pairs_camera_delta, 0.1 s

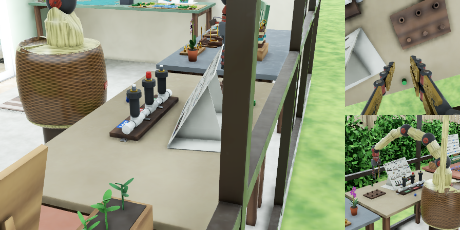R 231 -218 1756, -1 92 38, 60 -30 74, 36. Base. Camera 633, -1 -92 -38

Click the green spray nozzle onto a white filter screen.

position x=+43 y=+33 z=-15 rotation rx=+0.1 ry=+2.6 rz=+0.2 | base forward=+0 left=+0 turn_left=+0.0
